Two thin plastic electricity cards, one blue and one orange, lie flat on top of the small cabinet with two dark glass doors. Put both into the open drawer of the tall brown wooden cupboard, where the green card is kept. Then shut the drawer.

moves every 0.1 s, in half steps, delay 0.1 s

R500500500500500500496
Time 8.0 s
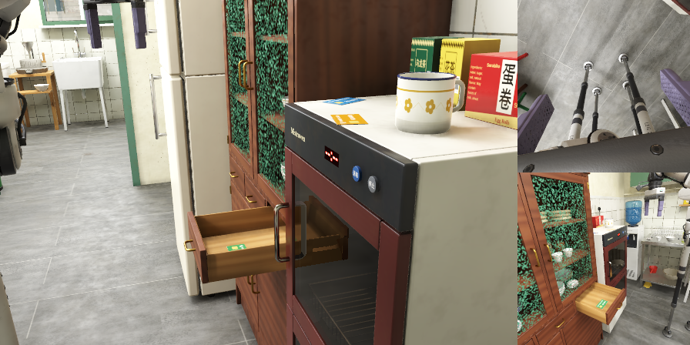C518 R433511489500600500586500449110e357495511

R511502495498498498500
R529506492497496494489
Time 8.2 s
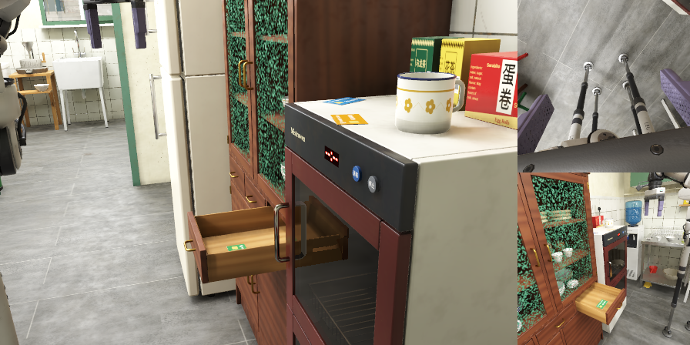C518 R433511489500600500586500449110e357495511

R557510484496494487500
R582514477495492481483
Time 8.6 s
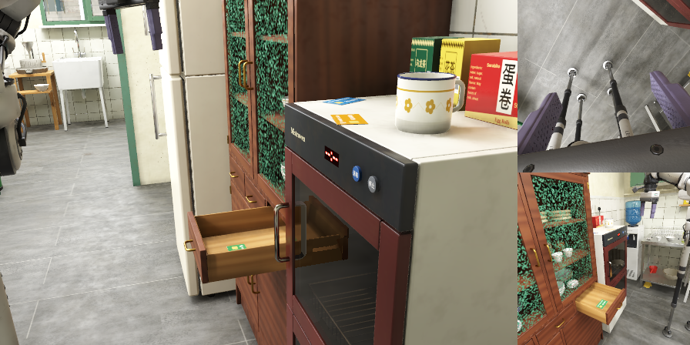C518 R445513486509600497588490453091e361495512

R613520467492488473500e580534537
R615520467492488471492e588542538
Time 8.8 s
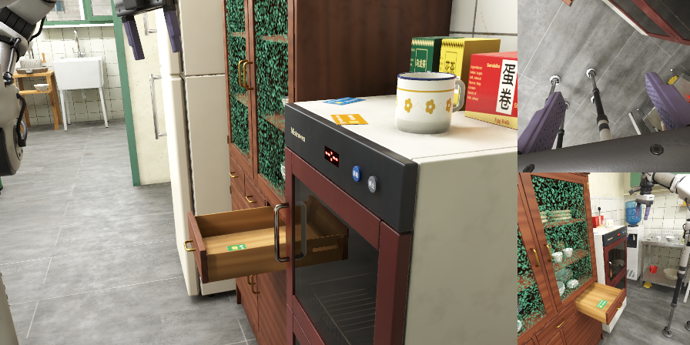C518 R456515482518598494589481458082e368496515

R617520468492488471500e592550537
R617520468490486470491e587546528
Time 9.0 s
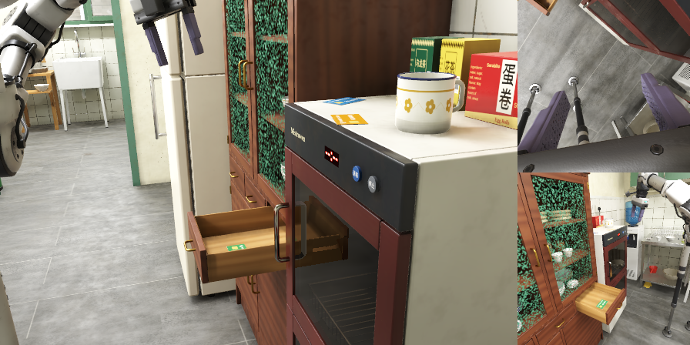C518 R468517479527596493588472462074e377500518

R617520468490486470500e578538517
R617516470490486470492e581542513
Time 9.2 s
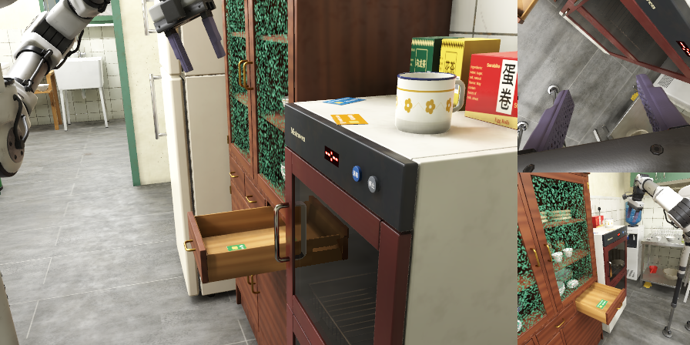C518 R479519476537593491587462467065e386504521

R615516467492486471500e578538507
R617518470490486470492
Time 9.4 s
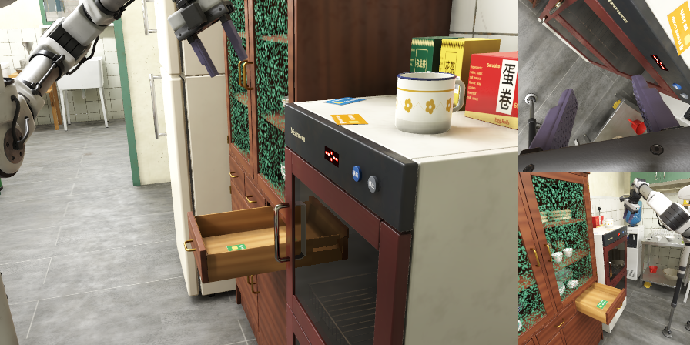C518 R491521472546588490584453472057e394508522

R617518470490488470500
R615516469492488471491
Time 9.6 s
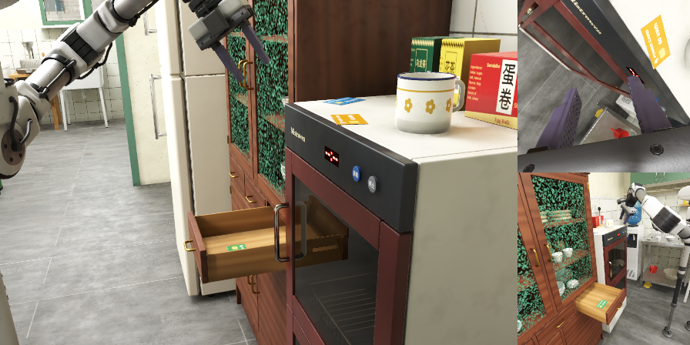C518 R502523469555583490580445478049e401511522

R615516469492486471500
R615516469492486471494
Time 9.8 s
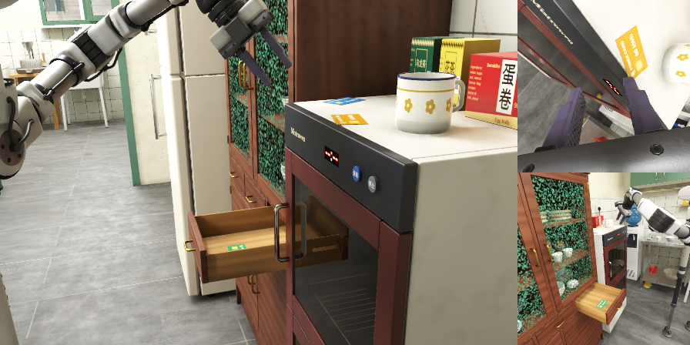C518 R514525466563577490575437483040e407512521

R607514472492488473500
R592512476493490477500
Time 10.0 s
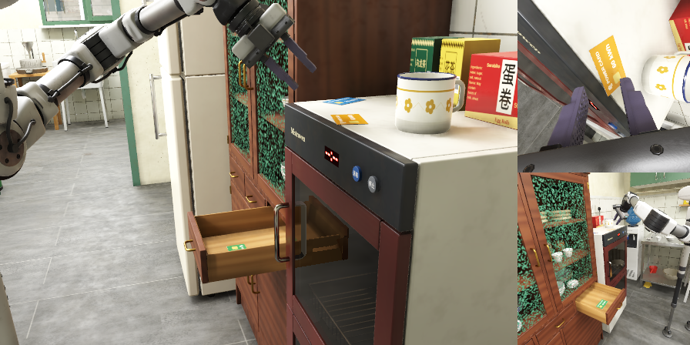C518 R525526463570571491570429488034e413512520

R569510483495492481500
R546506488496494487500
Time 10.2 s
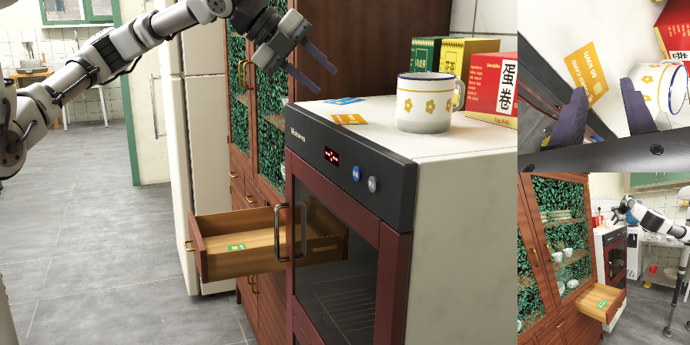C518 R534528460575565492565424492034e419513518

R525502493497498492500
R510500497499498496497
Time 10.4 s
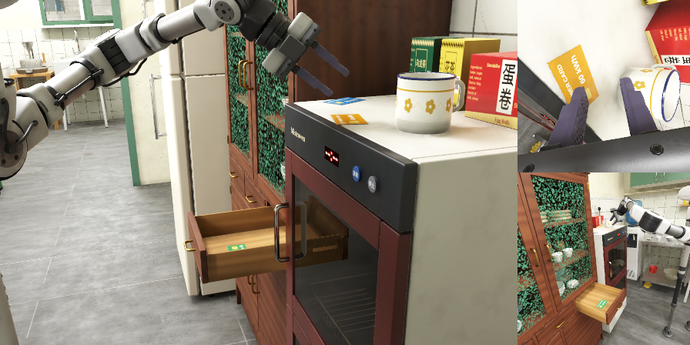C518 R538528459578563492562422494034e422514517

R504500501500500498497
R500500500502500500497
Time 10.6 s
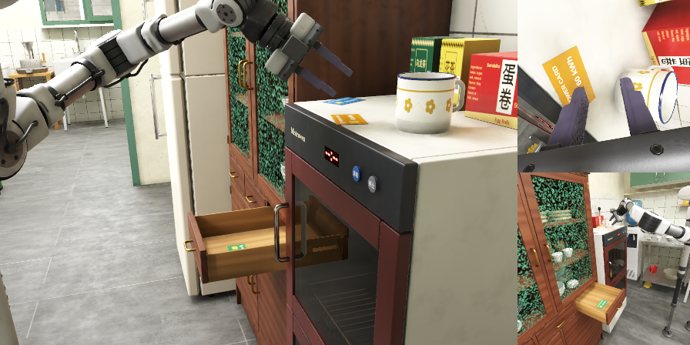C518 R538528459578561492561421494034e422514517

R500500500500500500497
R500500500500500500497
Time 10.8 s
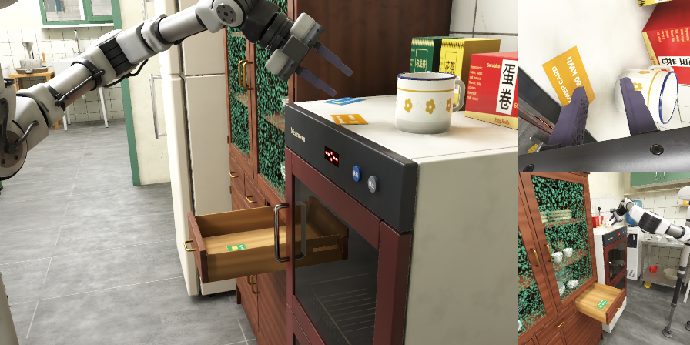C518 R539528459578562492561421494032e422514516

hold
hold
R502502500
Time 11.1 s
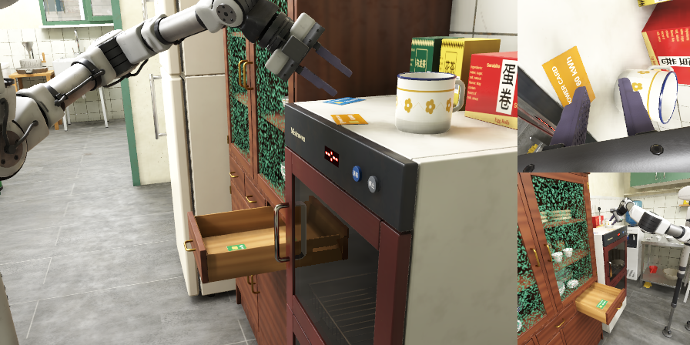C518 R539528459578562492561421494031e422514516

R512516500
R527530498e523520497
R539542497
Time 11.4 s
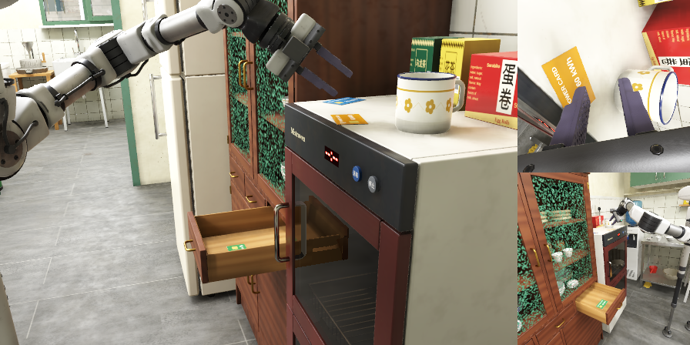C518 R539529459578561492561421494031e423515516

R541546497
R529542498
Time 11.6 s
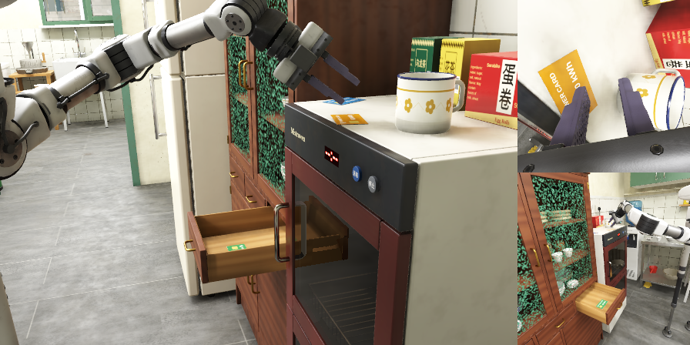C518 R543533459578562492561421494031e426517516

R512532500
R498518502500508500500
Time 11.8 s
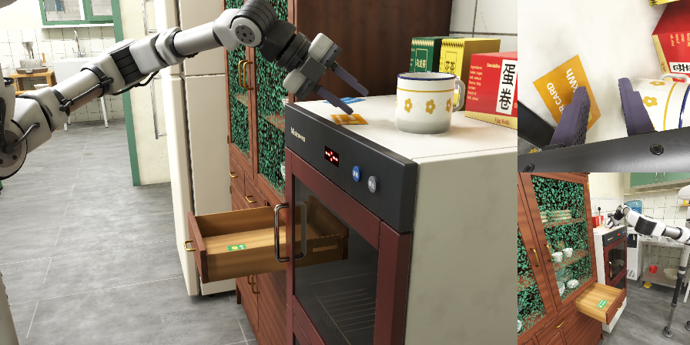C518 R546538458578562492561421494031e429520515

R487512506500516500503
R478512511500528502503
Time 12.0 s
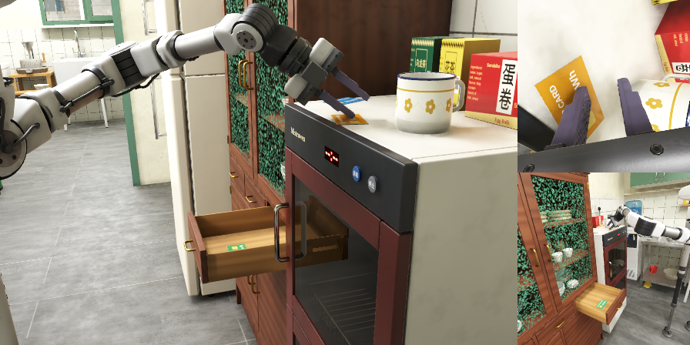C518 R546539458579561491561421493029e428521516

R472512514502534502500
R469512518502538502500
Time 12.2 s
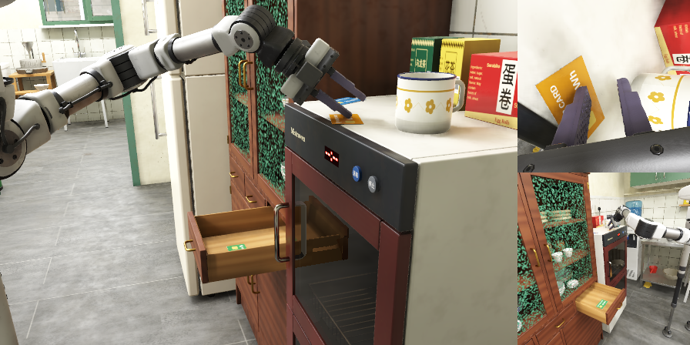C518 R545539459578561484559420488028e426523518

R467514518501540504500
R469512518501540504500
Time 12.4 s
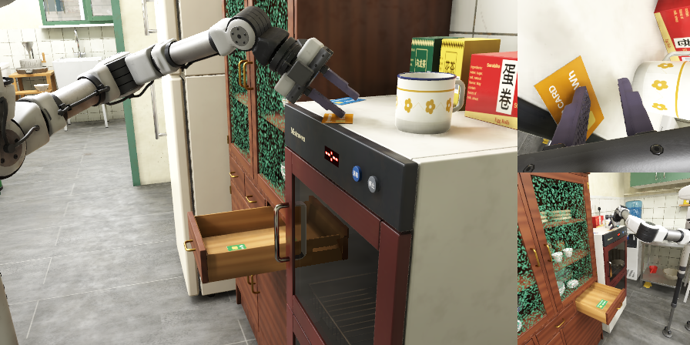C518 R542539460576560474557420480030e423527520

R470514516501536504500
R476514513501530504500
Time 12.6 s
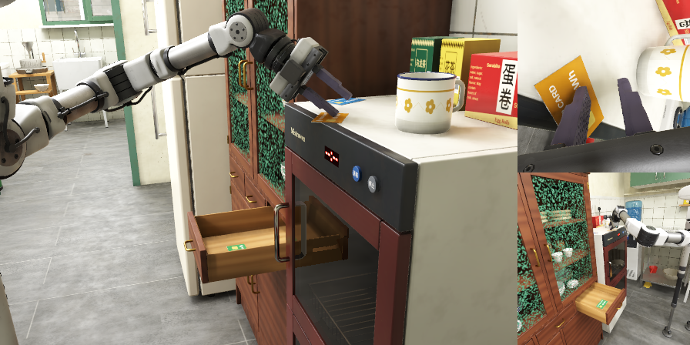C518 R539539461571560464554420472029e421532522

R481510509502522502500
R483496506
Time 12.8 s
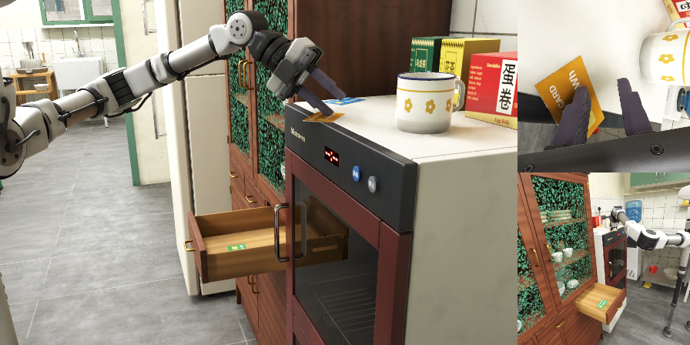C518 R536539462567560457550420467029e420536523

R481480504500500500500
R474478498497488492500
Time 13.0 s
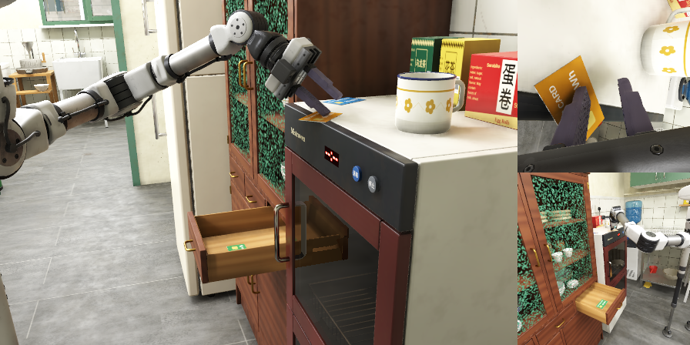C518 R535538463565560454549420465031e420537523

R466484495492478483500
R459496492491472481500
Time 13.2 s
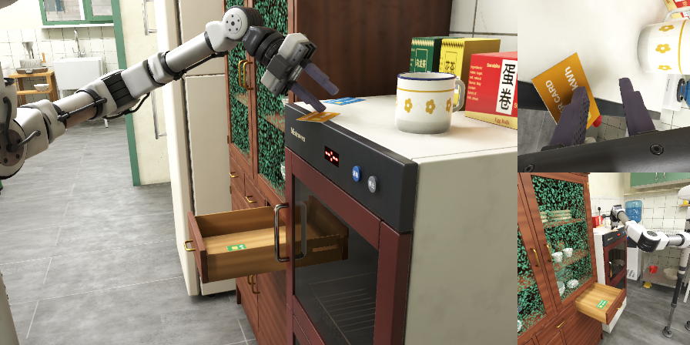C518 R533536463568559455548419467032e417536524

R458500494491472479500
R459500492491472479500
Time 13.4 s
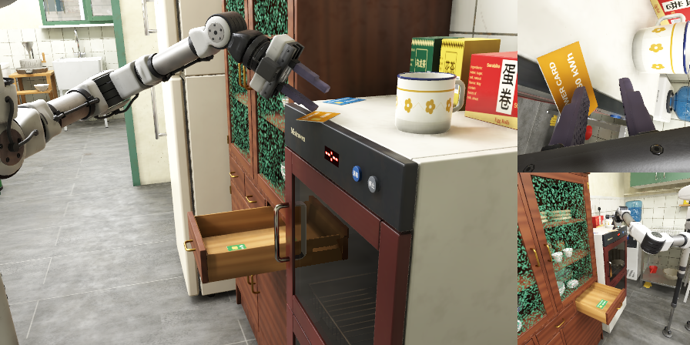C518 R529535462576552460545415474032e410536527

R456502494489474478500
R460506495489474478500
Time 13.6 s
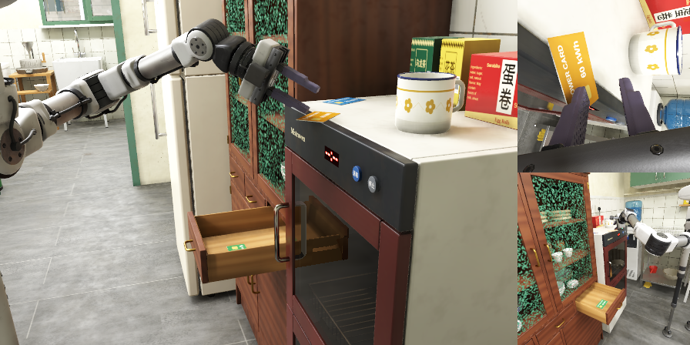C518 R524535462583545467541411481032e404536528

R466516497491472479500
R476532499493472479500
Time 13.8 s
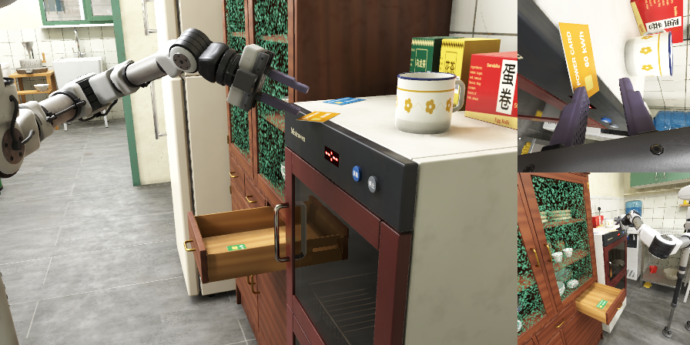C518 R520536461589537473535407488032e399539529

R486544502495476479500
R494542503496480483500
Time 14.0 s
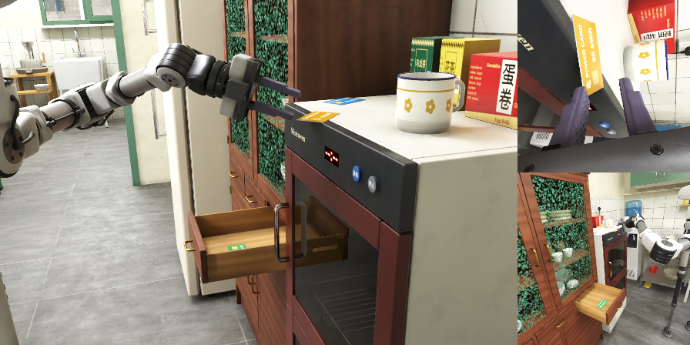C518 R517538461593530481529405494032e398546530

R498532502498486488500
R500518500499492494500
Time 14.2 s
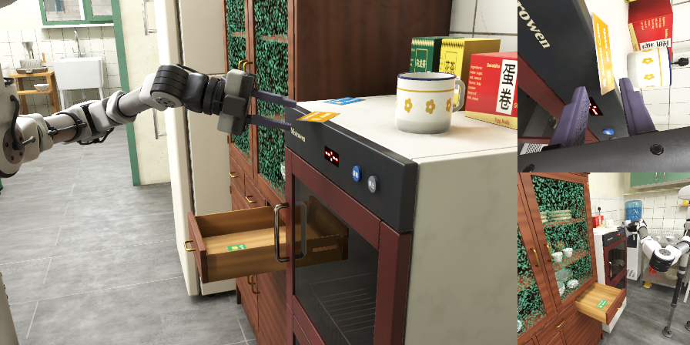C518 R516543461596524487524403497032e398556529

hold
hold
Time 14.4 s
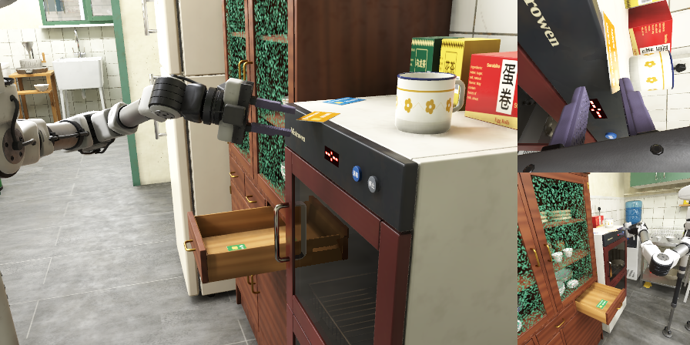C518 R516545461597521490521402498032e399561528

hold
R518498500500500500492
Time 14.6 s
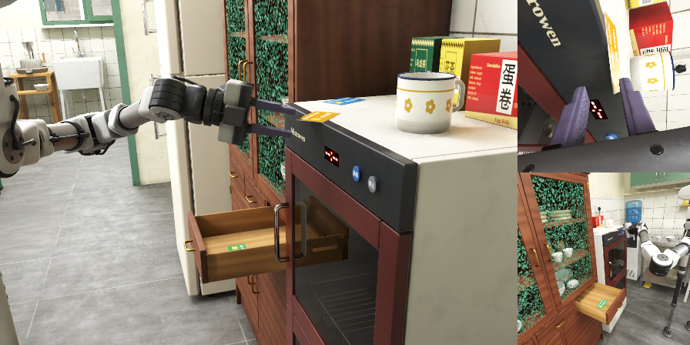C518 R516545461597521490521402498032e399561528

R536498501
R546496500
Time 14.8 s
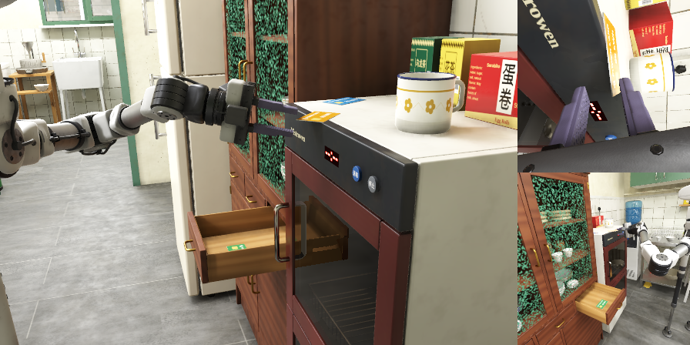C518 R518545461597521490521402499032e400560528

R540494499
R524488499500500498492
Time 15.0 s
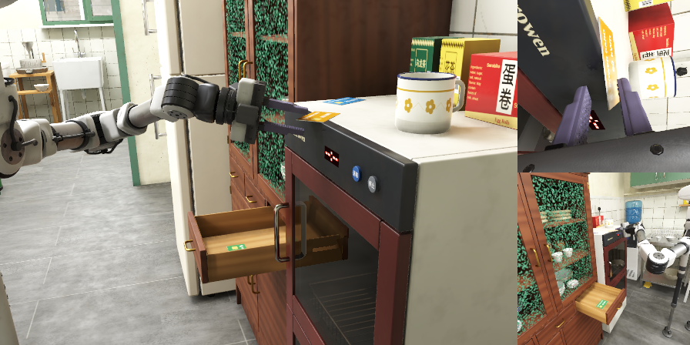C518 R523545461597521490521402498024e404560527

R510482499500500500492
R502478500500500500493
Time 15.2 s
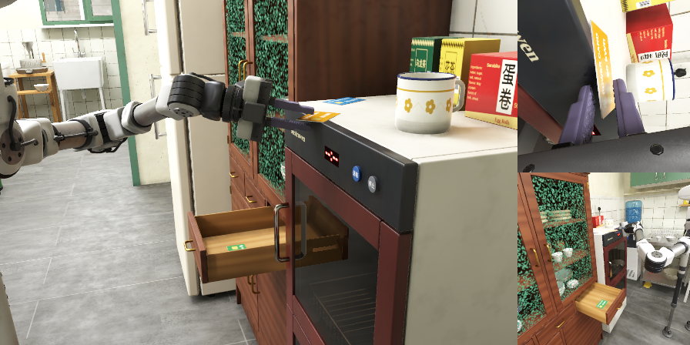C518 R525543461597520490520402498016e406559527

R500478500
R498486500
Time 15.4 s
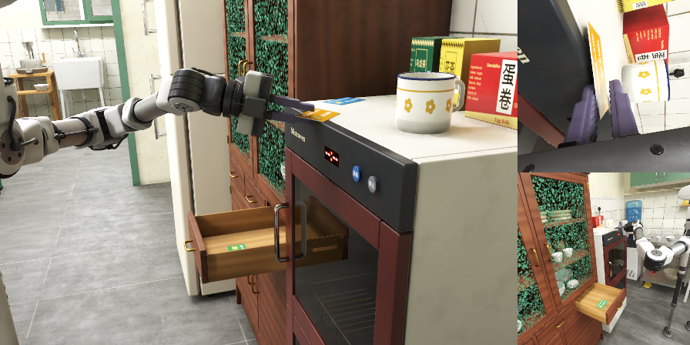C518 R525541461597521490521402498013e407557527

hold
hold
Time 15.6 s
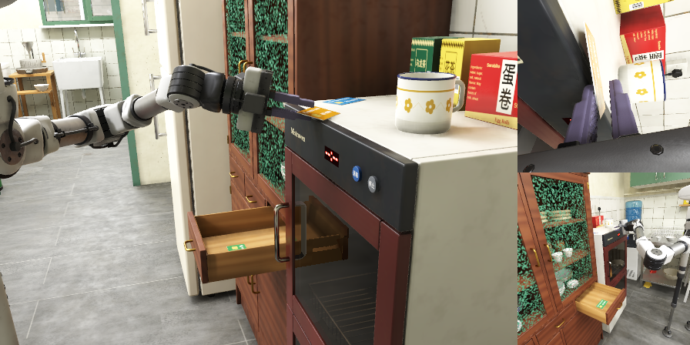C518 R525540461597521490521402498013e407556527

R500500500500500500495
hold
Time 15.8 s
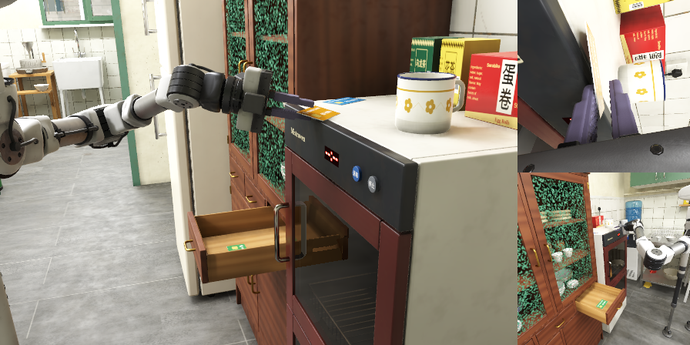C518 R525540461597521490521402498007e407556527

R500500500500500500497
hold
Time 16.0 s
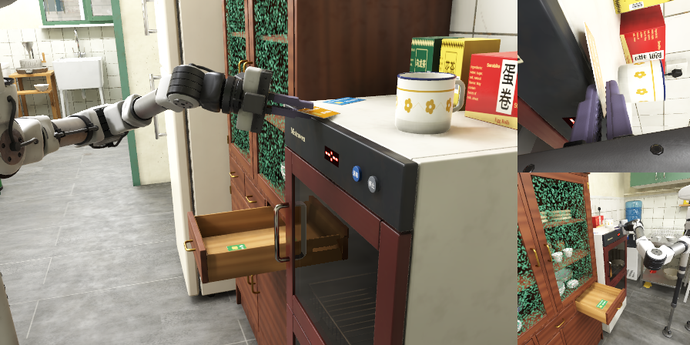C518 R525540461597521490521402498001e407556527

R500498500
R500486500
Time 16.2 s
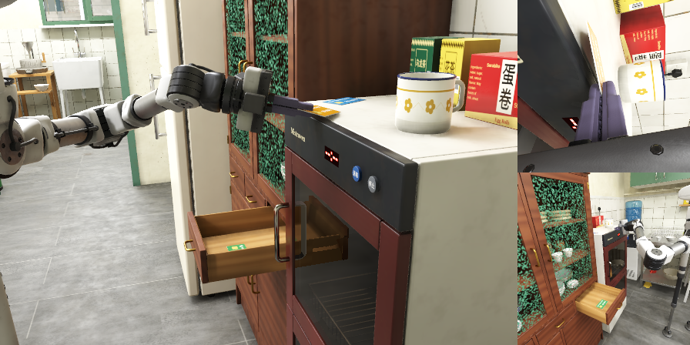C518 R525540461597521490521402498001e407556527

R500472500
R500476500
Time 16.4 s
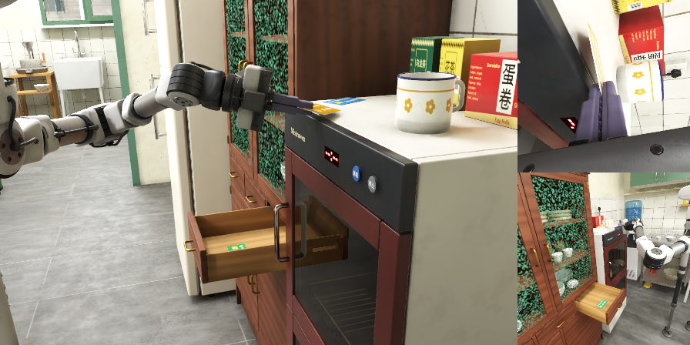C518 R525538461597521490521402498001e407555527

hold
hold
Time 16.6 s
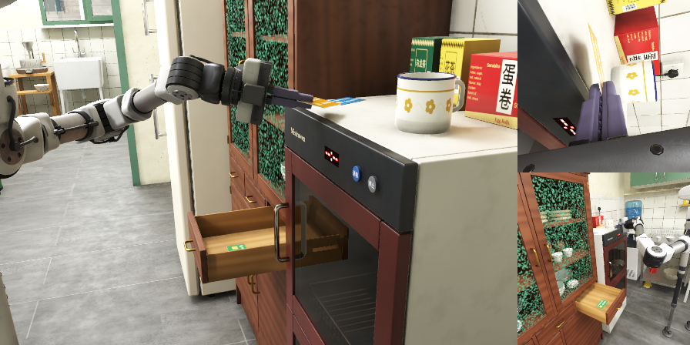C518 R525536461597521490521402498001e408553527

hold
R478498511502498502500
R456496526501498504500
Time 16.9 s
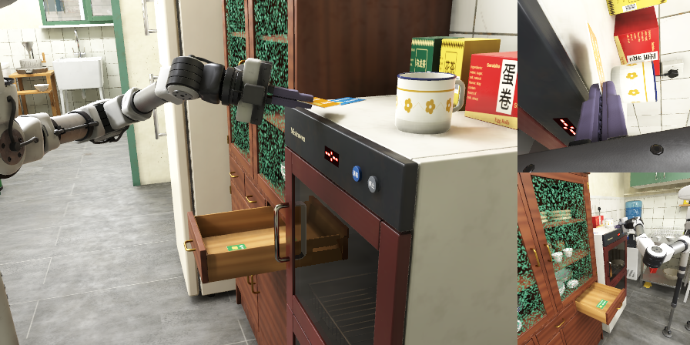C518 R525536461597521490521402498001e408553527

R428494543501496506500
R414494555501496508500
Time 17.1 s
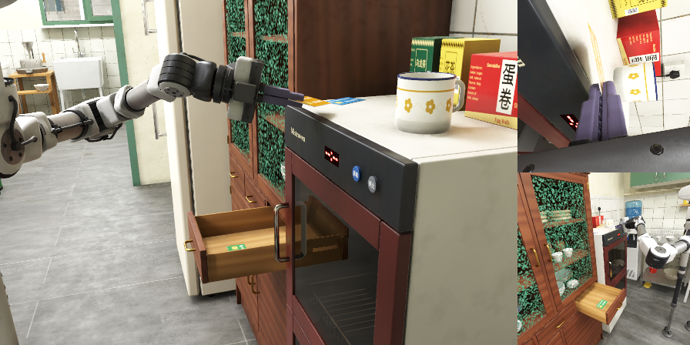C518 R520535464597523491523403498001e403552529

R407500564501494510500
R411510573500492512500
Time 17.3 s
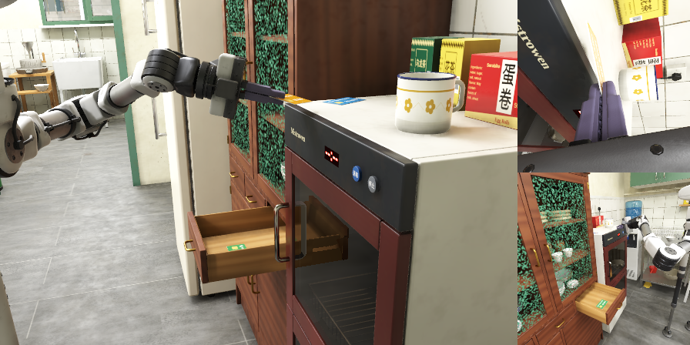C518 R511535470596525493525403498001e393551530

R430532583500490516500e384492494
R455554593497488520500
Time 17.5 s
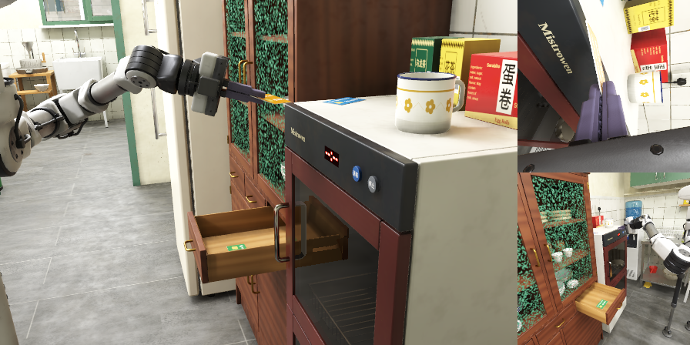C518 R502536477595529496529404499001e381550531

R479574596497486522500
R493582594497486524500
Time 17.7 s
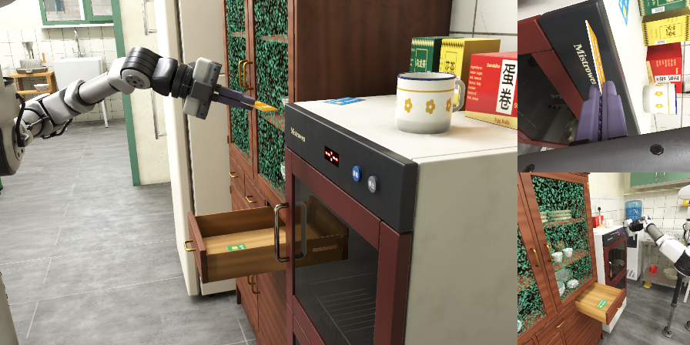C518 R498542487593536500536407501001e370550530

R499584593499486524500
R499584593499486522500
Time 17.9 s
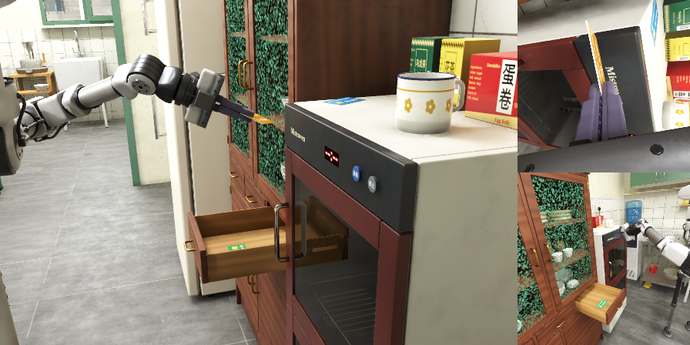C518 R498551496590543504543410504001e366551529

R498586591497486522500
R498588589497486522500
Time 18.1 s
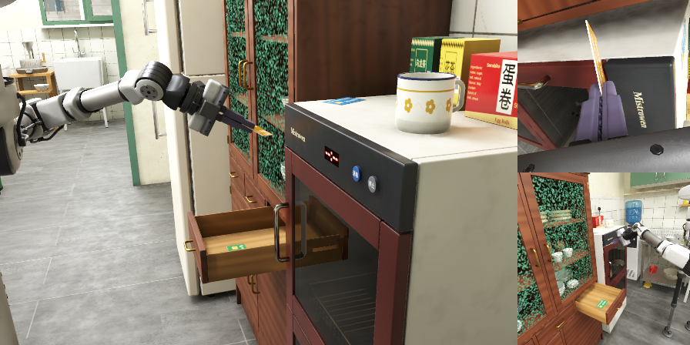C518 R498559505586550508550413506001e364551528

R500588587497488522500
R503592583497488520500
